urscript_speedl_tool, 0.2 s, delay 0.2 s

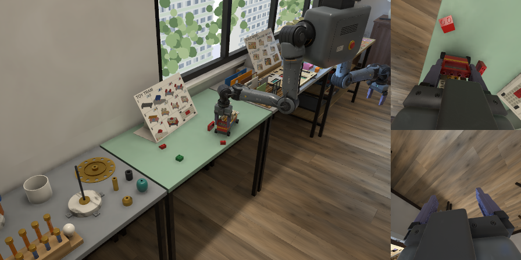R 1216 1003 1924, 0 100 0, 34 0 -94, 94. L 163 998 1607, 0 100 0, -91 0 42, 63. Base. Camera 1080, 0 54 84, 100 0 0

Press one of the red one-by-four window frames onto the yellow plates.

speedl(in_tool([0.000, 0.000, 0.000, 0.00, 0.00, 0.00]), a=5) # right
rq_move(0) # right
speedl(in_tool([0.000, 0.000, 0.000, 0.00, 0.00, 0.00]), a=5) # left
rq_move(57) # left
set_base([0.000, 0.000, 0.00])
